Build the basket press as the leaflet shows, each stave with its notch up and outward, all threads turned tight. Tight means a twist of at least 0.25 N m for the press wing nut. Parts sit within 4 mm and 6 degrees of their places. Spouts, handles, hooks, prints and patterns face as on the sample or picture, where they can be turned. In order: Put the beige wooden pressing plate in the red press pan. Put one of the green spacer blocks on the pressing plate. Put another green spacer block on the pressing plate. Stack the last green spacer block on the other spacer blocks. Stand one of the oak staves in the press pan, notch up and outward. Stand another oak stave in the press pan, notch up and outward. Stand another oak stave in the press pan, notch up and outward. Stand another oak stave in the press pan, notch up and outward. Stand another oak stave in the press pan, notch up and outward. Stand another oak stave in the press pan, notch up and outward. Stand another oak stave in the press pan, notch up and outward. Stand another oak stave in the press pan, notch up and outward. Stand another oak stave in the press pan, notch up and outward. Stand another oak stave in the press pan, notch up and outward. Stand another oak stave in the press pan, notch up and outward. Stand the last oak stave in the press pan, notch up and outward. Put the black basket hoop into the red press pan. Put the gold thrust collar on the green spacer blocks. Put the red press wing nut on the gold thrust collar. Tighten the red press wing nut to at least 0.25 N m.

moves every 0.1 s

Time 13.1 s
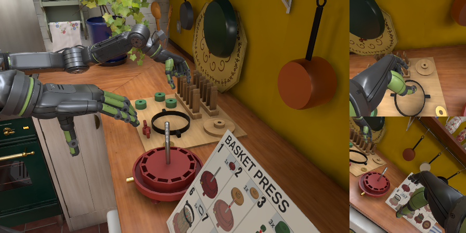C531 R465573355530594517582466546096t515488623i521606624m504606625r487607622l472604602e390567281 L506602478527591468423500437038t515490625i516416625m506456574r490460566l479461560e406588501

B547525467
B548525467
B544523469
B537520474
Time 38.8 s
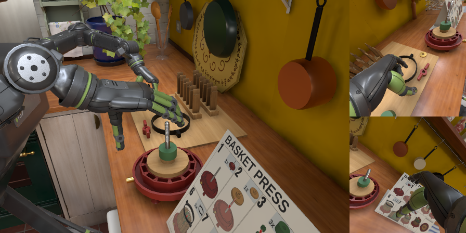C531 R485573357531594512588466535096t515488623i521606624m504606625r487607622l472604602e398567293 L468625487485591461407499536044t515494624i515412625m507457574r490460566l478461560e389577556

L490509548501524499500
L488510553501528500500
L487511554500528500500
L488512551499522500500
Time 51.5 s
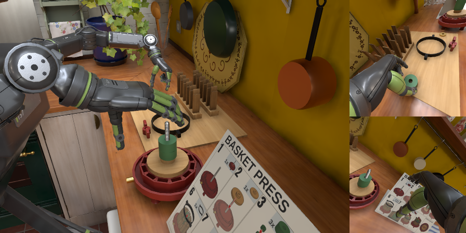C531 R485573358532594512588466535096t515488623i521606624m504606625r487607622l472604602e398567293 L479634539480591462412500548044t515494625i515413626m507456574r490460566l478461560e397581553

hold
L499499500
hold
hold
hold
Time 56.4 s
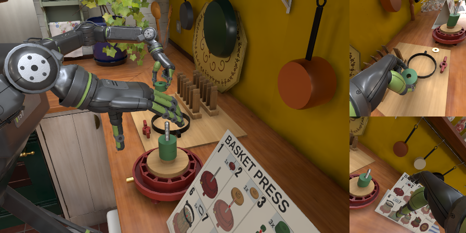C531 R485574357531594512588466535096t515488623i521606624m504606625r487607622l472604602e398567293 L483619511480591463412500547028t515484624i515427625m507455563r490458557l478458551e398575553

L505464444e519487491
L504466444
L504464444
L504465444
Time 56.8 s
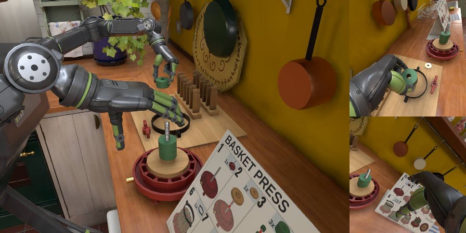C531 R485573357531594512588466535096t515488623i521606624m504606625r487607622l472604602e398566293 L486604487480591463412500548028t515484624i515427625m507455563r490457556l478458551e407570549

L505464444e528479479
L505464444e527475476
L504465446
L503469451
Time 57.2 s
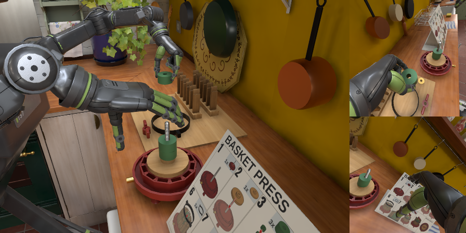C531 R485574357531594512588466534096t515488623i521606624m504606625r487607622l472604602e398567293 L490588460480591463412500548028t515484624i515427625m507455563r490457556l478458551e419560539

L503472457
L502479468
L501486480
L499493491
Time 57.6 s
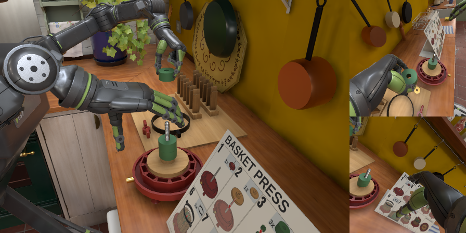C531 R485574357531594512588466534096t515488623i521606624m504606625r487607622l472604602e398567293 L492581448480591463412500547028t515484624i515427625m507455563r490457556l478458551e426554530

hold
hold
L499499502
hold
hold
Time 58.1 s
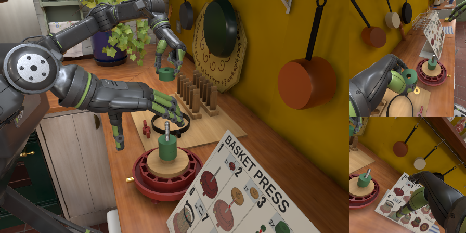C531 R485573357532594512588466535096t515488623i521606624m504606625r487607622l472604602e398567293 L492580448480591463412500547028t515484624i515427625m507455563r490457556l478458551e427554530

L499499502
L499499503
hold
hold
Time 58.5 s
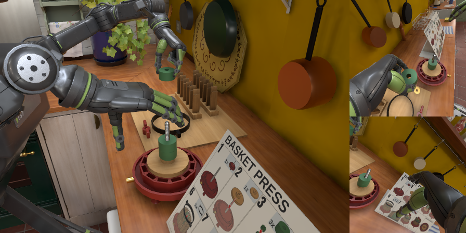C531 R485574357531594512588466534096t515488623i521606624m504606625r487607622l472604602e398567293 L492580448480591463412500547028t515484624i515427625m507455563r490457556l478458551e427554530

hold
B500500496
B500500484
B500500466
B500500450
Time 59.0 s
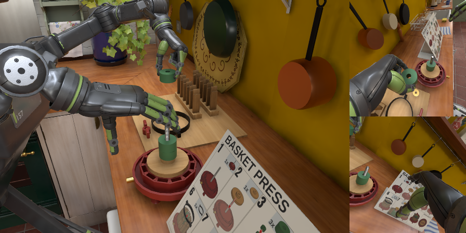C531 R483574354532594511589466532096t515488623i521606624m504606625r487607622l472604602e392567292 L493580444479591463413500550028t515484624i515427625m507455563r490457556l478458551e432554527

B499500439
B499500434
B499500434
B500500439
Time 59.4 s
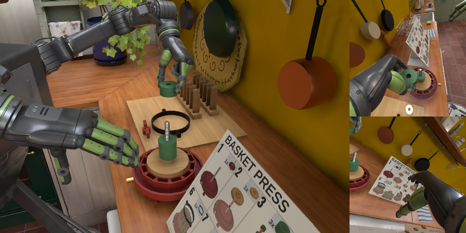C531 R468574333533594505593466515096t515488623i521606624m504606625r487607622l472604602e366567289 L494580420473591468424500565028t515484624i515427625m507455563r490457556l478458551e450554512

B500500449
B500501463
B500501481
hold
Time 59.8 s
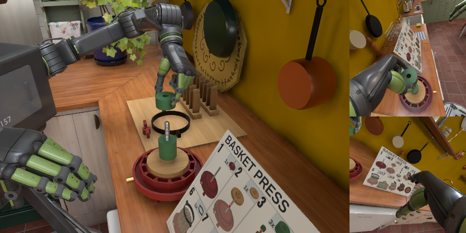C531 R454574319534594501594466502096t515488623i521606624m504606625r487607622l472604602e350567290 L492580402469591472434500575028t515484624i515427625m507455563r490457556l478458551e460554501

hold
hold
hold
L499500501
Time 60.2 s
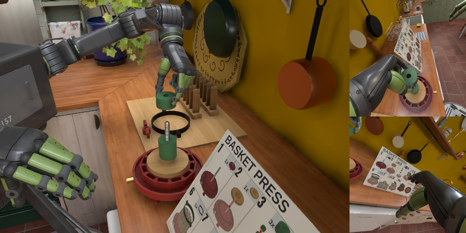C531 R454574319534594501594466502096t515488623i521606624m504606625r487607622l472604602e351567290 L493580402469591472434500575028t515484624i515427625m507455563r490457556l478458551e460554502

L499508502
L500518503500499500500
L500522503
L499521502
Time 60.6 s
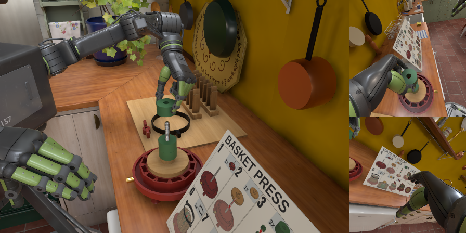C531 R454574319534594501594466502096t515488623i521606624m504606625r487607622l472604602e351567290 L493585403469591472433500574028t515484624i515427625m507455563r490457556l478458551e460557503

L499512502
L499503501499500500500
hold
L499499501
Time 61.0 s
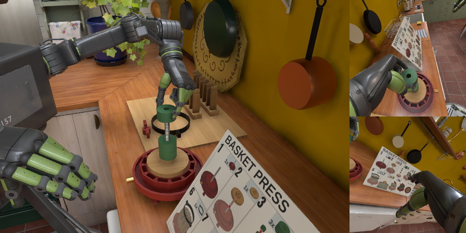C531 R454574319534594501594466502096t515488623i521606624m504606625r487607622l472604602e351567290 L493590403469590471433501574028t515484624i515427625m507455563r490457556l478458551e460559504

hold
L500502500
L500505498
L500507498
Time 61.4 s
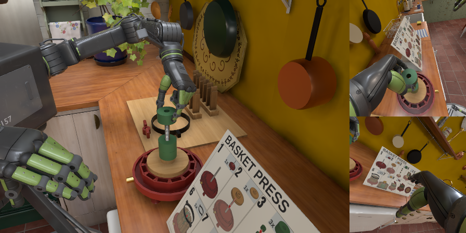C531 R454574319534594501594466502096t515488623i521606624m504606625r487607622l472604602e351567290 L493592402469590471433501574028t515484624i515427625m507455563r490457556l478458551e460559503

L499508499
L499508501
L499510502
L499517501501500500500e501503499
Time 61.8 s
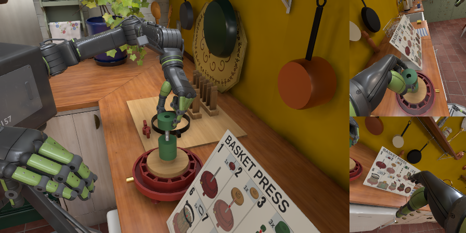C531 R454574319534594501594466502096t515488623i521606624m504606625r487607622l472604602e351567290 L493596402469590471433500574028t515484624i515427625m507455563r490457556l478458551e461561504

L499523501
L499522501
L499519501
L499513501
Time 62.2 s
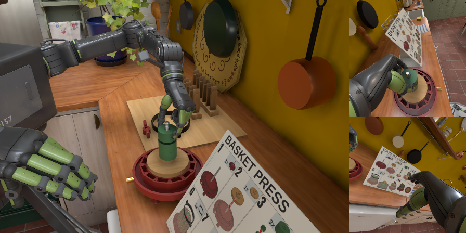C531 R454574319534594501594466502096t515488623i521606624m504606625r487607622l472604602e351567290 L493606402468591472433500574028t515484624i515427625m507455563r490457556l478458551e461564504

L499509501
L499504501
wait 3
Lt501488499i501512498
Lt500499500i500500501
Lt500502500i500498500
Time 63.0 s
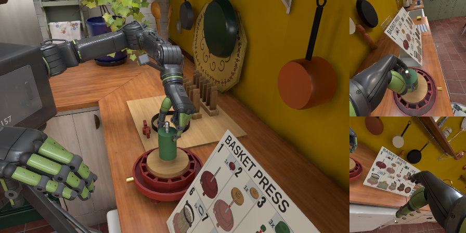C531 R454573319534594501594466502096t515488623i521606624m504606625r487607622l472604602e351567290 L493607402469591472433500574029t515485624i515427626m507455563r490457556l478458551e461565504

Lt500504500i500496500
Lt500510500i500489499m500501503r500501502l500501501
Lt500511500i500487500m500501507r500502505l501503503
Lt500505500i500491500m500502507r500501504l500501504
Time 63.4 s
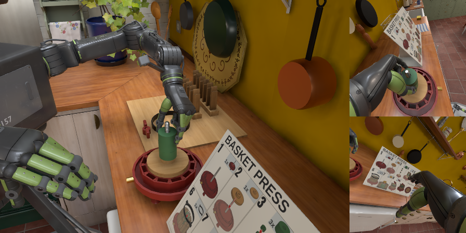C531 R454574319534594501594466502096t515488623i521606624m504606625r487607622l472604602e351567290 L493608402468591472433500574040t515492625i515418626m507456564r490457557l478459551e461565504

Li500497500m500500506r500503504l500501503
Lm499500505r500502504l500499504
Lt500499500l501501504
L501494503m500500502r500500502l501501504
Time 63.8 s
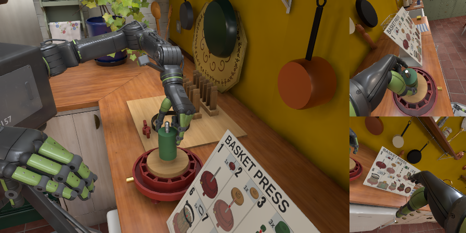C531 R454574319534594501594466502096t515488623i521606624m504606625r487607622l472604602e351567290 L493608402468591472433500574045t515495624i515412626m506457573r490460563l478460557e461565504

L504486505r500500502
L505479506
L504477506r500499502
L503482504
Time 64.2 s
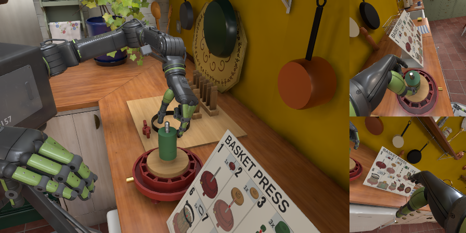C531 R454574319534594501594466502096t515488623i521606624m504606625r487607622l472604602e351567290 L495600404469591472433500574045t515494624i515412626m506457574r490460565l479461560e461564504

L501491502e499493499
Le500496498
hold
hold
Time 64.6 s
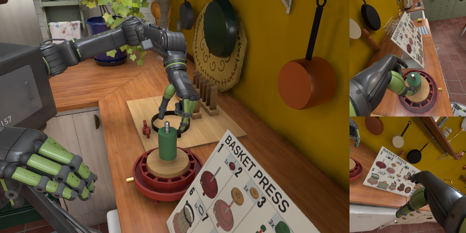C531 R454574319534594501594466502096t515488623i521606624m504606625r487607622l472604602e351567290 L495598404468591472433500574045t515494624i515412626m506457574r490460566l479461560e461562504

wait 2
Lt500502500i501497500m500500504
Lt500507500i504491500m499495522
Lt500513500i506487500m498473543
Lt500515499i506489500m498448544
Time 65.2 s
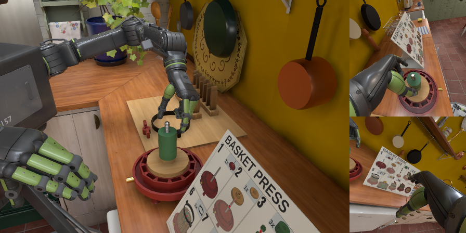C531 R454574319534594501594466502096t515488623i521606624m504606625r487607622l472604602e351567290 L495598404468591472433500574053t515499625i517406626m506455590r490460566l479461560e461562504

Lt500511498i505492498m499449526
Lm503464507
Lm502483500
hold
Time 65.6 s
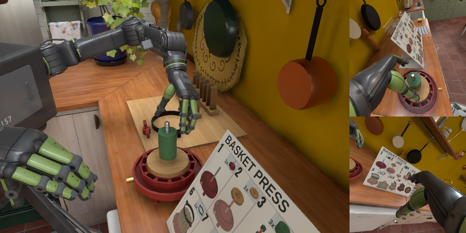C531 R454574319534594501594466502096t515488623i521606624m504606625r487607622l472604602e351567290 L495598404468591472433500574096t515512623i523399626m506396626r490460566l479461560e461562504

L499499503t500495502i501503500m500506500
L501499509t500488502i501509500m500511500
L505500518501500499500m500511499
L509502532502502497500t500489500i500504498m500511499
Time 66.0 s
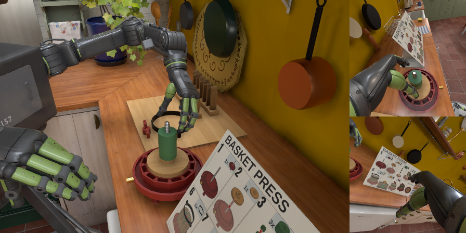C531 R454574319534594501594466502096t515488623i521606624m504606625r487607622l472604602e351567290 L496599407469591473433499574082t515504625i524408627m506405625r490460566l479461560e460563506

L512503543504504494500i500507499m500512500
L514503553506506491500i500510499m500512500e487504526
L515504558507508488500t500496499i500511500m500512501e484503528
L516504560508509487500t500490500i500512500m500512500e483504527
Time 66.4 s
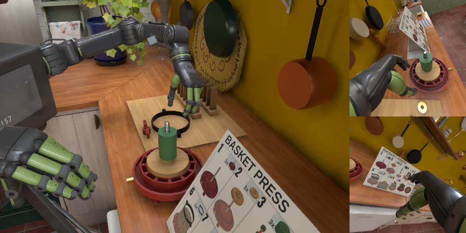C531 R454573319534594501594466502096t515488623i521606624m504606625r487607622l472604602e351567290 L501600426476595481438501579064t515496624i524416625m506418625r490460566l479461560e453565518

L516505561508509486500t500489500i500512500m500512500
L516504561507508486500t500490500i500512500m500512500
L516505560507508486500t500490500i500505500m500505500
L516504560507509486500t500490500i500505500m500504500
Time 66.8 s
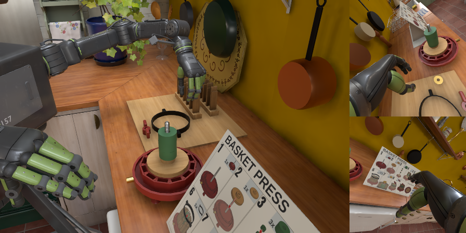C531 R454573319534594501594466502096t515488623i521606624m504606625r487607622l472604602e351567290 L509603456497600495451503587035t515483625i524432625m506433626r490460566l479461560e445569529

L516505560506509486500t500489500i500504500
L516505560505509485500t501496499i500504499m500504499r500500499e479505519
L515505560505509486500t500496500i500501500m500501500
L513506554504507488500t501494499i499503500m500502499
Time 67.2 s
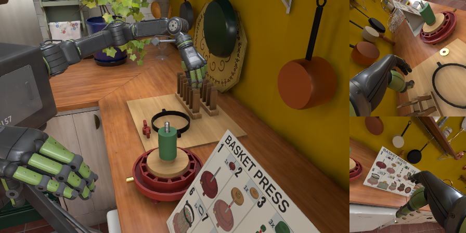C531 R454574320534594501594466502096t515488623i521606624m504606625r487607622l472604602e351567290 L515605479515599502462504592023t515474624i524436625m506436625r490460566l479461560e435572537

L511508546503505491500t501487497i499506499m500505498r500500497l500500498
L509510532502503495500t500499500i500499500m500499500r500500501l500499500
L505510518r500500501l500500501
L502507507
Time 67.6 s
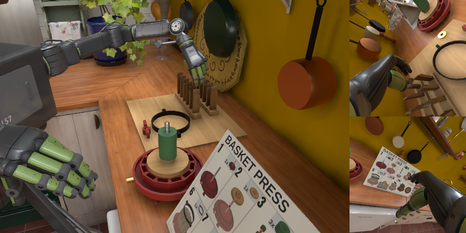C531 R454573320534594501594466502096t515488623i521606624m504606625r487607622l472604602e351567290 L520610497525597504468504595017t515469624i523436625m506437625r490460566l479461559e432574539

L499501502500500499500
hold
hold
L499499499
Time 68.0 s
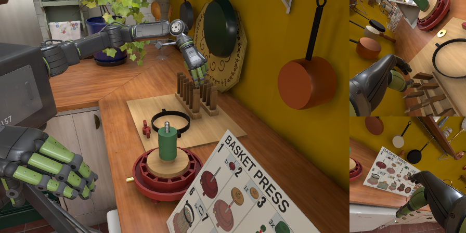C531 R454573320534594501594466502096t515488623i521606624m504606625r487607622l472604602e351567290 L520611498526596504468504595020t515471624i524435625m506435625r490460566l478461560e431575540

hold
L499503498
L498511496
L497519495500501500500
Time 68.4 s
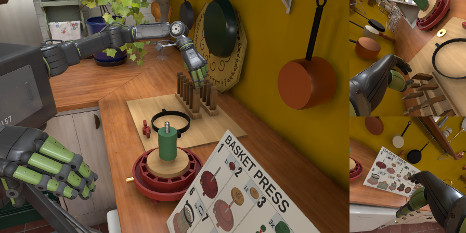C531 R454573320534594501594466502096t515488623i521606624m504606625r487607622l472604602e351567290 L520612497526596504468504595020t515471624i524435625m506435625r490460566l478461560e431575540

L498524497
L499523499
L499519499
L498511499
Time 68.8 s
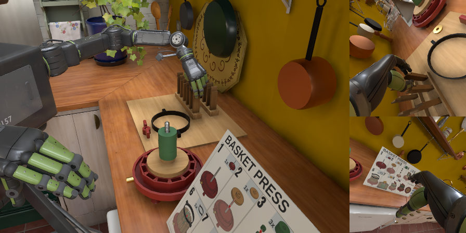C531 R454573320534594501594466502096t515488623i521606624m504606625r487607622l472604602e351567290 L520623496526596504469504595020t515471624i524435625m506435625r490460566l478461560e431577540

L498504500
hold
hold
hold
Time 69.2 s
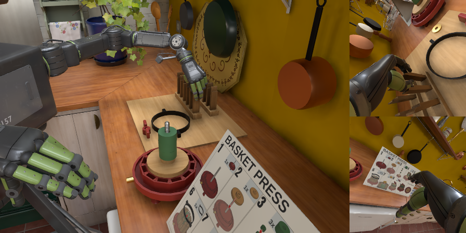C531 R454573320534594501594466502096t515488623i521606624m504606625r487607622l472604602e351567290 L519624496526596504469504595020t515471624i524435625m506435625r490460566l478461560e431577540

hold
L499498499
L499498498500501501500
hold
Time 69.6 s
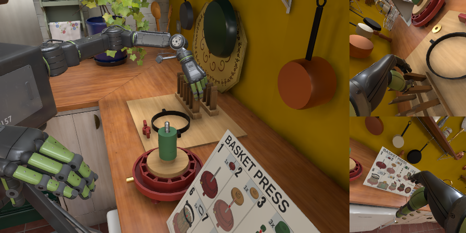C531 R454573320534594501594466502096t515488623i521606624m504606625r487607622l472604602e351567290 L519624496526597504469504595020t515471624i524435625m506435625r490460566l478461560e431577540

L499498500500500500500
hold
hold
Lt500495500i500504500m500504500
hold
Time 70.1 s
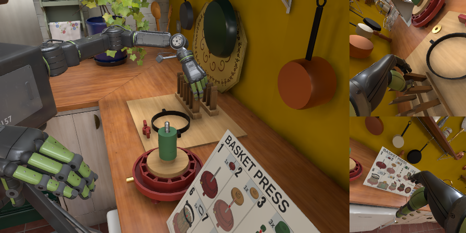C531 R454573320534594501594466502096t515488623i521606624m504606625r487607622l472604602e351567290 L519624496525597504470504595020t515471624i524435625m506436625r490460566l478461560e431577540

Lt500495500i500505500m500504500
Lt500496500i500505500m500504500
Lt500496500i500505500m500504500
Lt500501500i500503500m500505500
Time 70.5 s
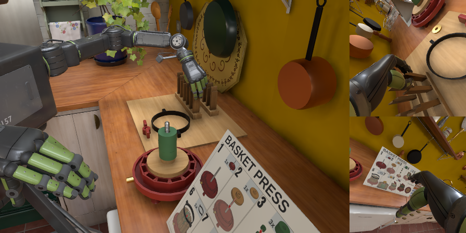C531 R454573320534594501594466502096t515488623i521606624m504606625r487607622l472604602e351567290 L519624496525597504470504595009t515466625i524441626m506441625r490460566l478461560e431577540

Lt500493498i499503499m500502499l500500499
Lt501484494i499505497m500504497r500500497l501500497
Lt502477492i498508497m500506496
Lt502480493i498509497m500508496r500500497l501499497
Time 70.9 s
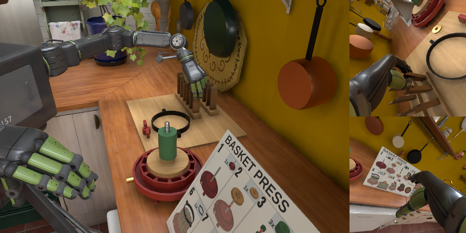C531 R454573320534594501594466502096t515488623i521606624m504606625r487607622l472604602e351567290 L519624496525597504470504595007t515464624i524442625m506441625r490460564l479461558e431577540

Lm499509496r500500497l501499497
Li498511496
L499495499t502482493r500500497l500500498
L499487499
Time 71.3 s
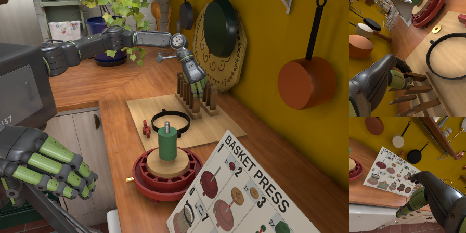C531 R454573320534594501594466502096t515488623i521606624m504606625r487607622l472604602e351567290 L519624496525597504470504595007t515463624i523441625m505441625r490460560l479460554e431577540

L499478496500499500500i499510496m500509496r500499497l500500498
L498471489501497500500
L498471477502490502500
L499477464503480504500r499499498l500499499e512487490
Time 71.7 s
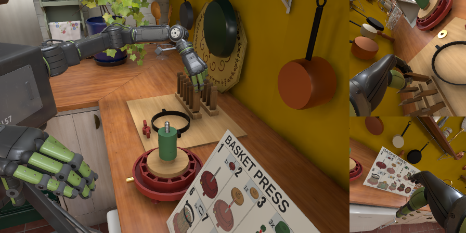C531 R454573320534594501594466502096t515488623i521606624m504606625r487607622l472604602e351567290 L519615493525597506466503594007t515463624i524442625m506441625r490459558l479460553e433575539

L500484455503473505500
L500489454503470505500
L500493455503469506500r500499499l500499499
L500493456502468506500
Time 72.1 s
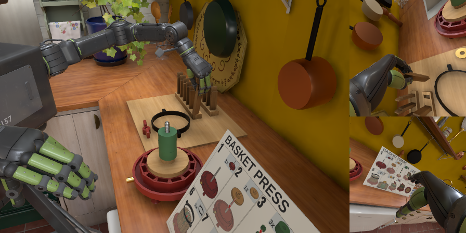C531 R454574319534594501594466502096t515488623i521606624m504606625r487607622l472604602e351567290 L520609473510598519429494570007t515463624i524442625m506441625r490458556l478459551e443569531

L500493456501468506500
L499494457500469507500
L500494457500469507500
L500494457499469507500e525483447
